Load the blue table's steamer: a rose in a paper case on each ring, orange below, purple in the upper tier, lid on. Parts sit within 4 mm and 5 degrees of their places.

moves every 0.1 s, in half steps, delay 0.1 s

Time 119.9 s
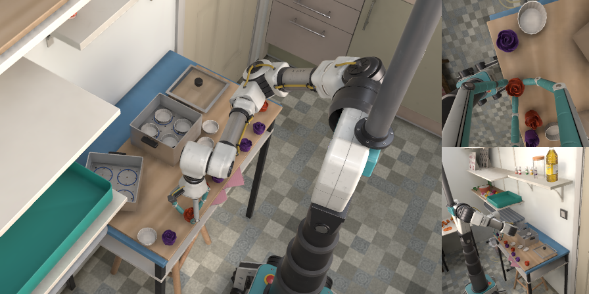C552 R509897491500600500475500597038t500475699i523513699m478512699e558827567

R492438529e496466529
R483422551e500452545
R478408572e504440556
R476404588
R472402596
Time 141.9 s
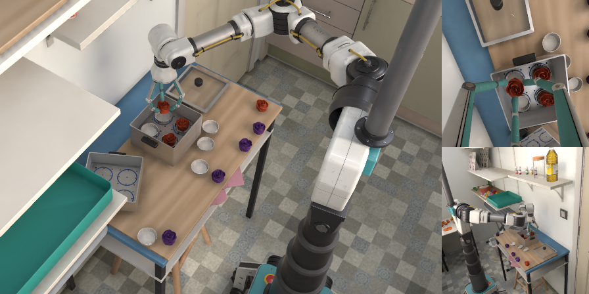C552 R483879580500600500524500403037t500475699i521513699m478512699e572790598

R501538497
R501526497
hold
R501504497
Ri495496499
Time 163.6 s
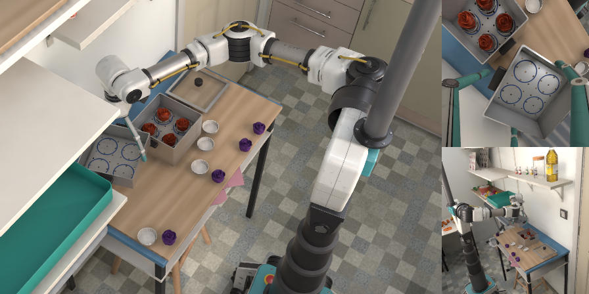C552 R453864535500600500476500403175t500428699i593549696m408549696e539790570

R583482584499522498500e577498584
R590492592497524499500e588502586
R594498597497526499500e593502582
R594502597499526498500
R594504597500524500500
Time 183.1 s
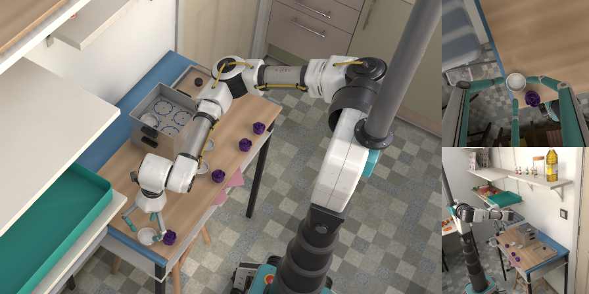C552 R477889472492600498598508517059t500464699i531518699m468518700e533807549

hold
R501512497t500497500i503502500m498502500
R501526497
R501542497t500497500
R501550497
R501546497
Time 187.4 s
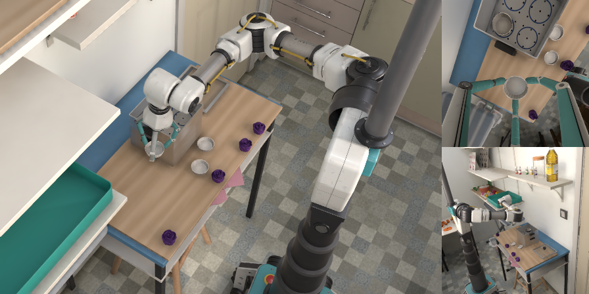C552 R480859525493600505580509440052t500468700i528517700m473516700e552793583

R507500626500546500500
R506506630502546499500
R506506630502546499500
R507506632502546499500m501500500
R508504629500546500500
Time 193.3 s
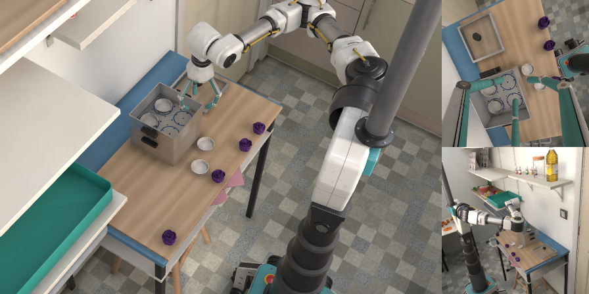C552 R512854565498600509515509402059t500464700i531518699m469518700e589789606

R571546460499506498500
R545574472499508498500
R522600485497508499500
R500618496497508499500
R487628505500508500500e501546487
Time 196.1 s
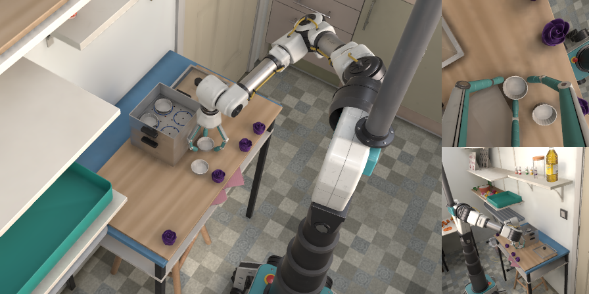C552 R519900561499600509505509401060t500464700i532518699m468518700e596808601

Rt500502500i498499500m502499500
Rm502499500
hold
Rt500502500i498499500m502499500
R501496497t500501500i499499500m501500500
R501484497
R501468497
R503438497m501499500
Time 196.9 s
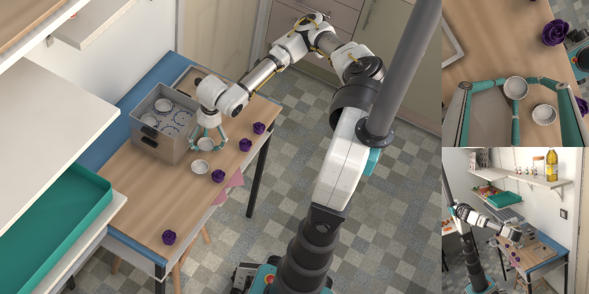C552 R519900561499600509505509401053t500468700i529517700m472517700e596808601

R507412495
R512394491i499499500
R514388492500502500500
R514402491500516500500i498499500
R511418494499530498500
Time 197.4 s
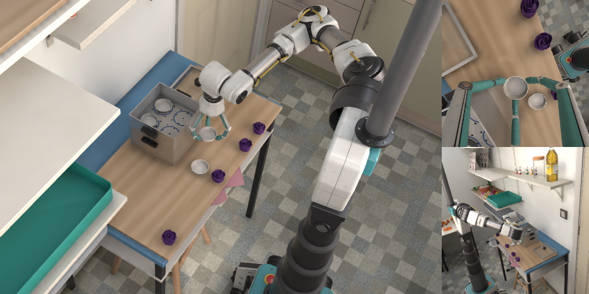C552 R521883560499600509505509400052t500468700i529516700m472516700e597801604

R508432493499542498500m501499499e494472507
R504438494499546498500t500500499
R502440495500548500500
R501440497502548499500
R497440499502548499500i498499499m502499500
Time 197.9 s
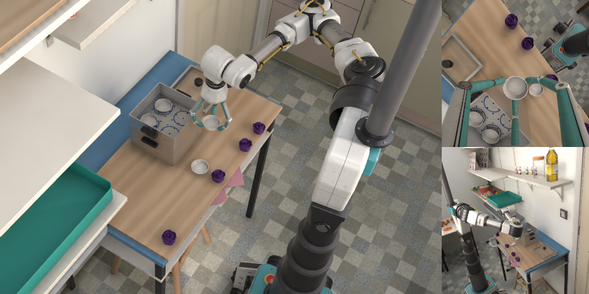C552 R522868559501600508478508403052t500467699i528516700m472516699e596796606

R492442501499548498500i497498499
R485446506499550498500i498499499
R476450509500550500500i498499500
R467464515500548500500m501500500
R458478518500548500500
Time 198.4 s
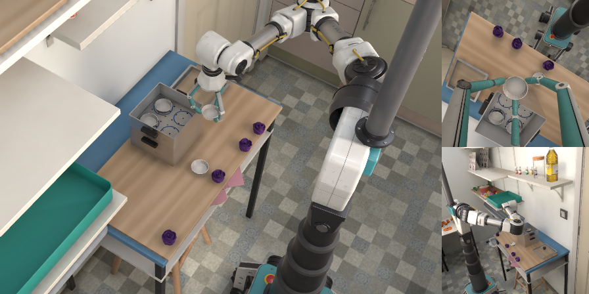C552 R520857560505600507445509417052t500467699i528516699m472516699e592792606

R452492520500548500500
R449500524500548500500
R450506521500548500500
R451512523503548501500
R452516520503548501500
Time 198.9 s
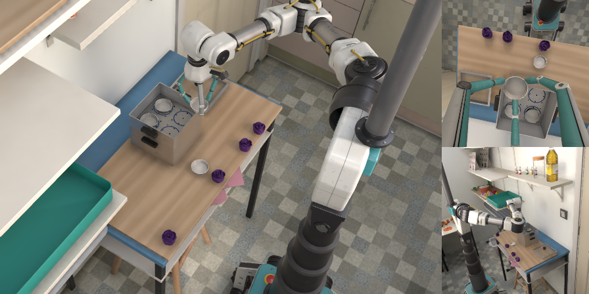C552 R510855565507600505420509440052t500467699i528516700m472516699e586793604

R455520521503548501500m502499500
R458520518500544500500
R465518515500538500500
R476512509501526502500
R489506504501516502500
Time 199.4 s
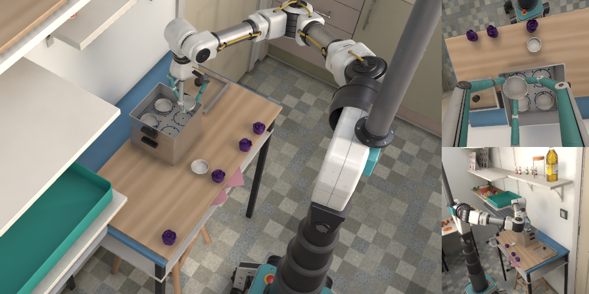C552 R501859569509600503405509470052t500467699i528516700m472516700e580795601

Re501496502
R499498498
hold
R501498497
hold
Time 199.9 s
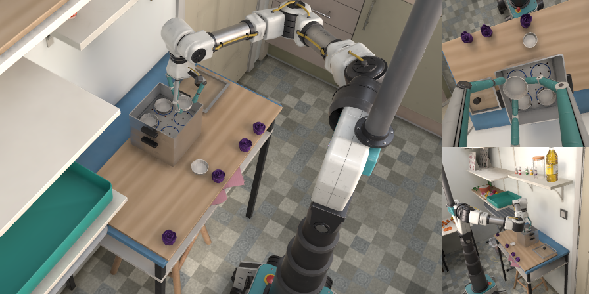C552 R499860570508600502403509476052t500467699i528516700m472516700e579795600

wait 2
R503510497
R503526497
R503550497
R501564497
R501564497
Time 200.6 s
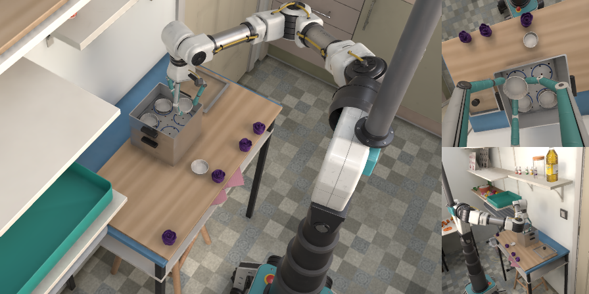C552 R500864570508600502403509476052t500467699i528516700m472516700e580797600

R501556497
R503540497
R503528497
R501514497
hold
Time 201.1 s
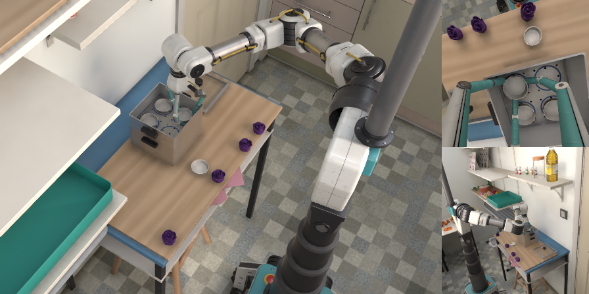C552 R500875570509600502403509476052t500467699i528516700m472516700e580802599

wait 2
Ri499500500m501500500
hold
Rt500499500i501500500m499500500
Rt500498500i501501500m499501500
Rt500497500i502501500m498501500
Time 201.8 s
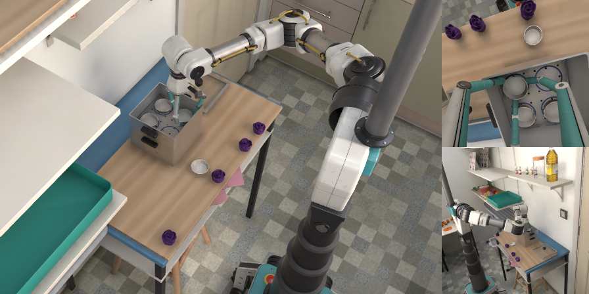C552 R500876570508600502403509476053t500467699i528516700m471516700e580802599

Rt500498500i502501500m498501500
R501496497i502501500m498501500
R499484498m499501500
R499468496t500500501i501501500
R500442496500506500500
R505420492500514500500
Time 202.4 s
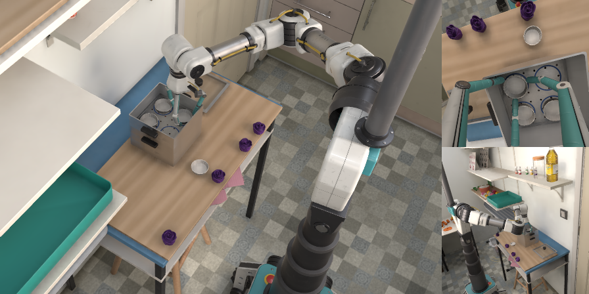C552 R499875570508600502403508476058t500464699i531518700m469517700e580801599

R510404481500528500500e498464511
R518400468500538500500e498460511
R524406450500544500500e499452513
R531420435499546498500e498454511
R538440419499548498500e497466508
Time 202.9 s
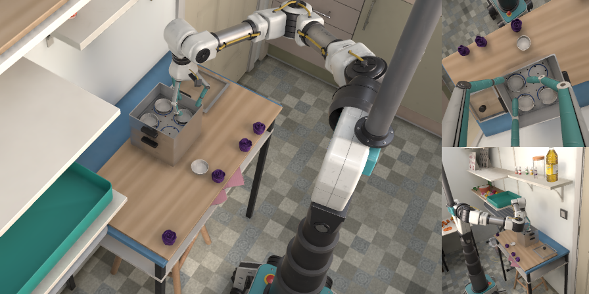C552 R501857566508600501400508496059t500464700i531518700m469518700e580794601

R543462409499548498500
R544486406499546498500
R543506409499544498500
R538534419500544500500
R532558432500544500500
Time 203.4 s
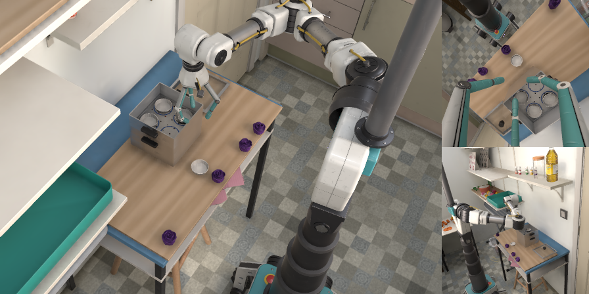C552 R510850548508600498405508529059t500464700i531518700m469518700e578791601

R525580448500546500500
R518594463500548500500
R512604474500548500500
R507606485498548501500
R505608492498548501500
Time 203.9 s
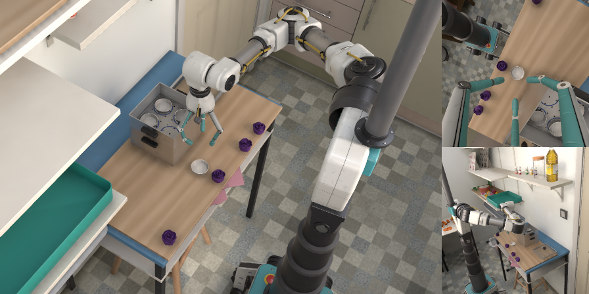C552 R514866538507600495419509559059t500464700i531518700m469518700e580801599

R503604497500546500500
R504590499501538502500
R503570497501530502500
R501542497501518502500
Re507502502
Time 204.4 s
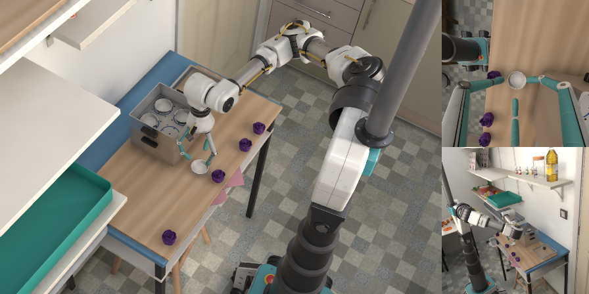C552 R515888537506600493442509581059t500464700i531518700m469518700e585812596

hold
hold
hold
hold
R501512497500498500500t500496500i503502500m497502500
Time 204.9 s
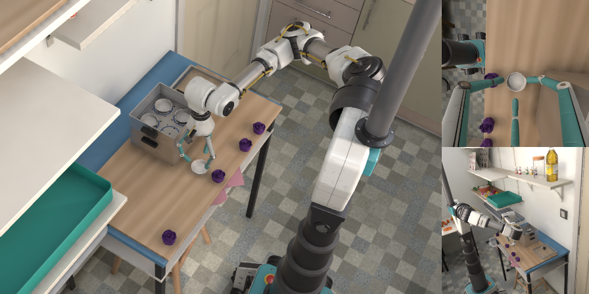C552 R515889537505600493444509582059t500464700i531518700m469518700e585812596

R501526497500496500500
R503542497t500497500
R501550497
R501546497
R501536497
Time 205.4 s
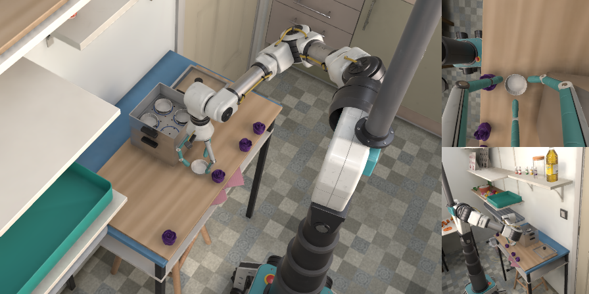C552 R515896537505600493443509581065t500461700i534520700m466519700e585814595

R501520497
hold
hold
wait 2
Rt500505500i496497500m505497500
hold
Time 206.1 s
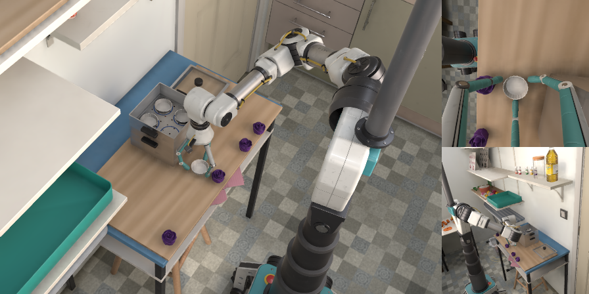C552 R515900537505600493442509581065t500461700i534520700m466519700e586816594

Rt500505500i495497500
Rm502499499
Rt500502499i498499499m502499499
Rt500501500i499500500m501500500
R499490498t500501500
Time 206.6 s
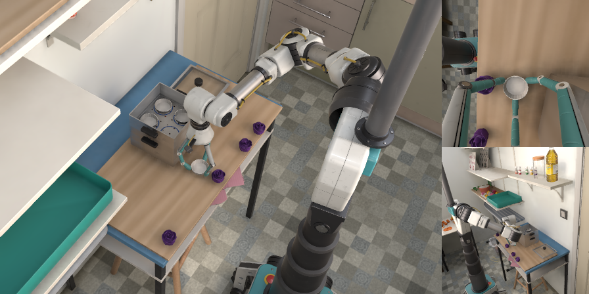C552 R515900537505600493442509581053t500467700i529516700m472516699e586816594

R499478498i499499500
R501452497m501499500
R501422497t500502500i498498500m502499500
R501394497500504500500
R501372497500512500500e492446524
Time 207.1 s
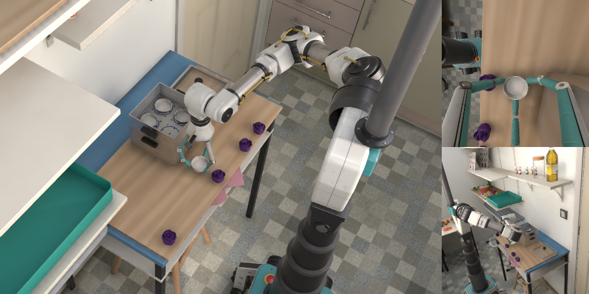C552 R515894537505600493442509581052t500467700i528516700m472516700e586814595

R502362499500520500500i498499499
R498356501500524500500t500501499
R489364506501524497500
R475380514501522497500m501499500
R453408528499522498500t500501500
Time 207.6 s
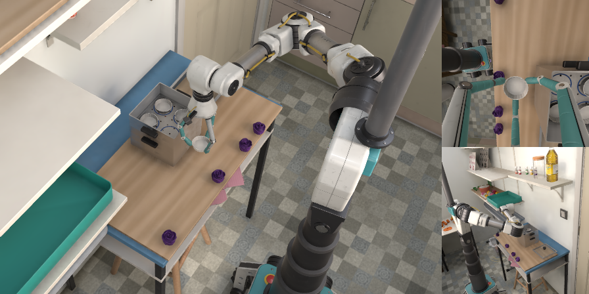C552 R514866538503600492453508588052t500468699i528516699m472516700e583803599

R429440544499522498500m502499499
R410474556500522500500
R399502562500522500500
R409522558500522500500
R432530545500518500500e475502486
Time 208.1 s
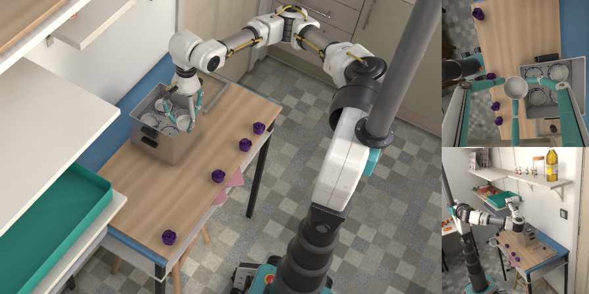C552 R499855547503600491468509594052t500467699i528516699m472516699e575798598

R457526527503512501500
R477516513
hold
hold
hold
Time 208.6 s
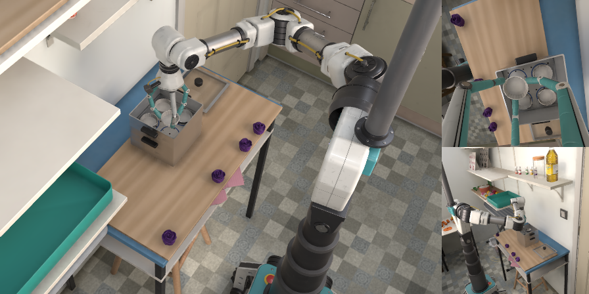C552 R489860553503600492476509597052t500467699i528516699m472516699e571799595

R501498497
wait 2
R501510497
R501526497
R501550497
R501564497
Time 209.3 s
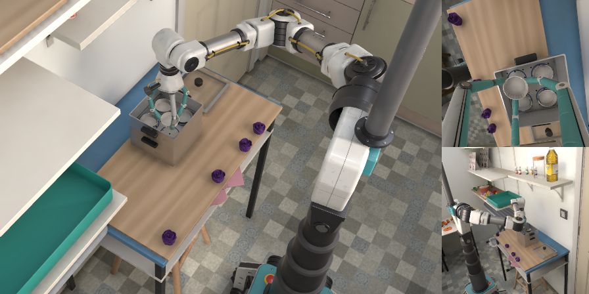C552 R489863554502600492476509597052t500467699i528516699m472516699e572799595

R501566497
R501554497m501499500
R503540497
R501528497
Rm502499500
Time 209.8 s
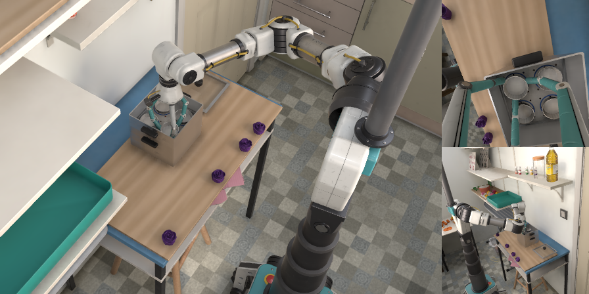C552 R489875554503600492476509597052t500467699i528516699m472516699e573805594

R501506497
hold
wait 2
Rt500501500i499499500m501500500
Rt500501500i500500501m500500501
Rt500499500i501501500m499500500
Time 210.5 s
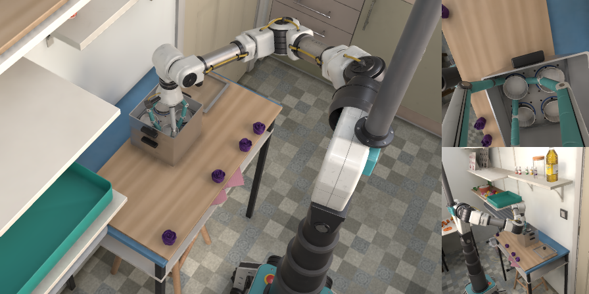C552 R489876553502600492476509597052t500467699i528516699m472516700e573806593

Rt500498500i502501500m498501500
Rt500497500
Ri502501500m498501500
hold
hold
R501490497
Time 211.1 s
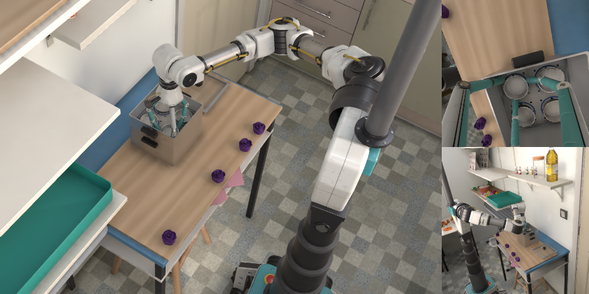C552 R489876553502600492476509597058t500465699i531518700m469517700e573806593

R500478500
R502454499
R507426495
R516408485
R528400477503500501500e505458519
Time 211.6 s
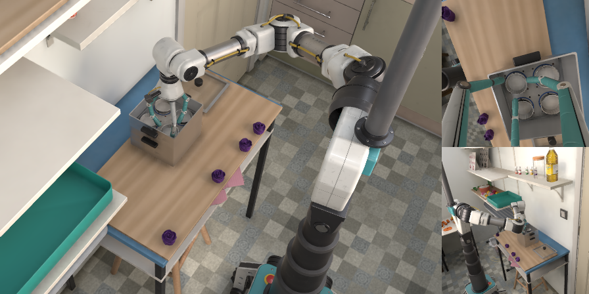C552 R490868554502600492476509597058t500465699i531518700m469517700e573803594

R547414465
R570436454504500500500
R589468443504500500500
R601500434504498500500
R603534433504498500500
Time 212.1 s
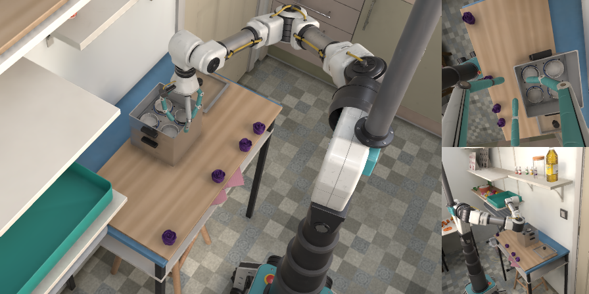C552 R502855546501600495476506597058t500465699i531518700m469517700e576798598

R596566436
R583588443504500499500
R573604449504500500500
R567612456504500500500
R564614459e541552489
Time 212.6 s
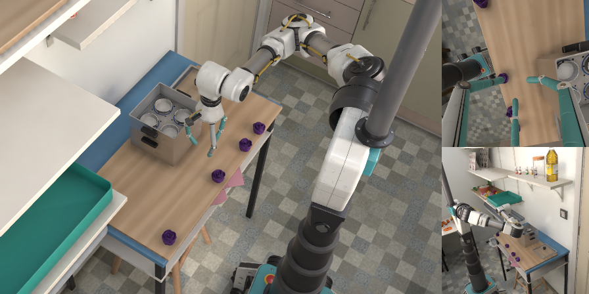C552 R520871534501600498475502597058t500465699i531518700m469517700e584806599

R556600462503500501500e536544488
R544580469503498501500
R530552478
hold
hold
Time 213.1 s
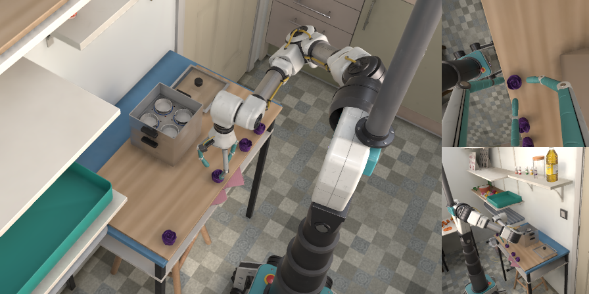C552 R529888528500600500475500597058t500465699i531518700m469517700e590815596

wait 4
R499500498
R500500500
hold
hold
hold
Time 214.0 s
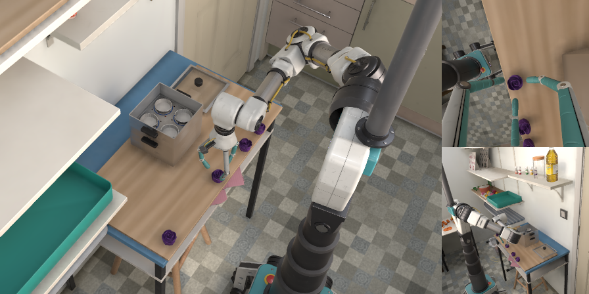C552 R530889528500600499475501597058t500465699i531518700m469517700e591816596

R501508497t500502500i498499500m503499500
R501520497t500501500m503499499
R501530497t500501500
R501534497t500501500i498499500m502499500
R501532497m501499500
R501526497t500502500m499500500
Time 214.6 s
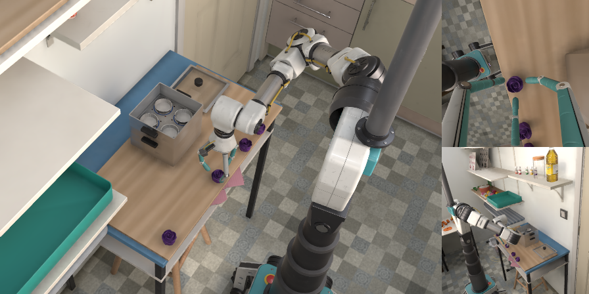C552 R530895528500600499475501597053t500466699i529516700m473516699e592818595

Rt500501500m499500500
R501506497
hold
hold
hold
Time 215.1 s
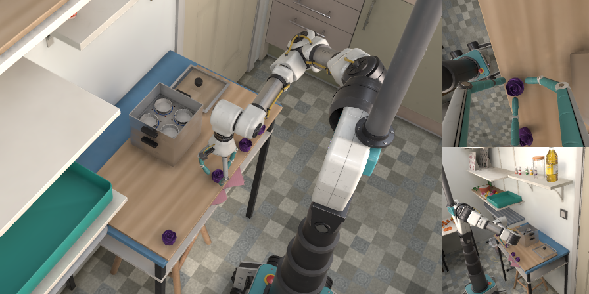C552 R530897528500600499475501597052t500467699i528516700m472516699e593819594

Rt500505500i496497500m504498500
hold
Rt500505500i496497500m504498500
Rt500505500i495498500m504498500
Ri495498500m504498500
Rt500499500i499500500m504498500
Rt500503499i495497498m505497499
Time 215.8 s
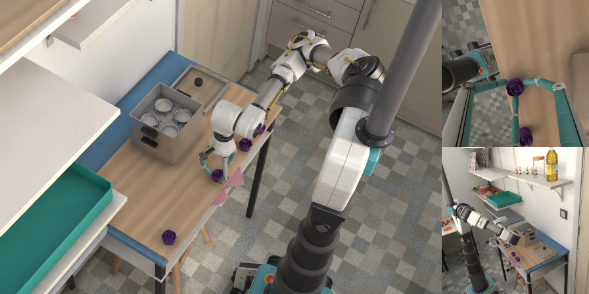C552 R530897528500600499475501597040t500474700i522513700m477514700e593819594

Rt500504499i495496498
R501492497t500505499
R501480497i495497499
R494456500
R483430506e484466515
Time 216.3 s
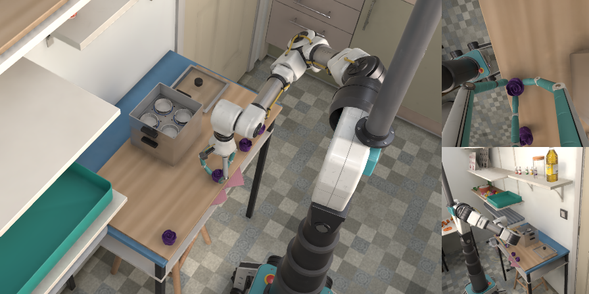C552 R530896528500600499475500597039t500474699i522512699m477513700e593819594

R470404516502502499500e475454520
R458388524e467444521
R451378529
R447374531
R446374531500500500500
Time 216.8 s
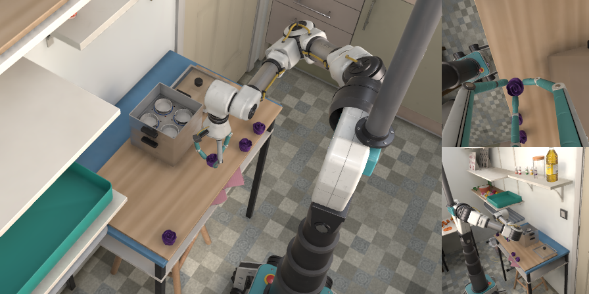C552 R522875533500600500476500597038t500475699i522512699m477513700e585808598

R444378534
R446392531
R451416529e473448508
R447448531e478446508
R437480537e481458505
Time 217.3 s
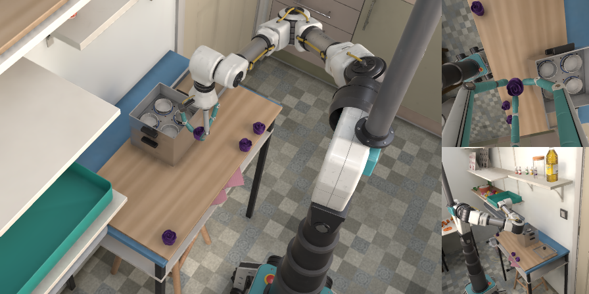C552 R512855539500600500476500597038t500475699i522512699m477513700e579799599

R421506547e477476496
R410522556i496498499m505497498
R412526555501502502500
R429522544
R453514528
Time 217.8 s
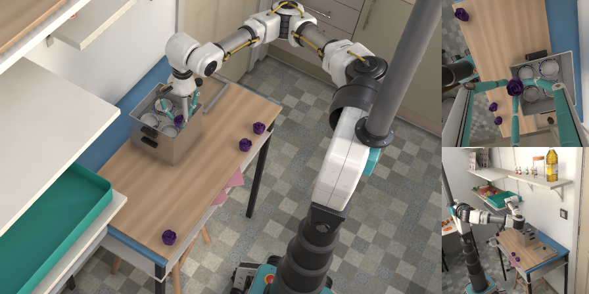C552 R496855549501600500476501597038t500475699i522512699m478513699e572794597

R475506514
hold
hold
hold
hold
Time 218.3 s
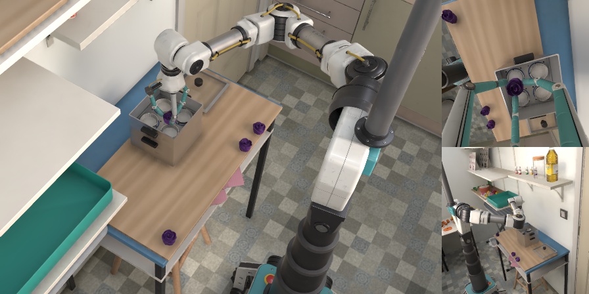C552 R489857554500600500476500597037t500475699i522512699m478513699e570795596

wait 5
R503510497
R503524497
R503548497
R501562497m503497499
R501564497
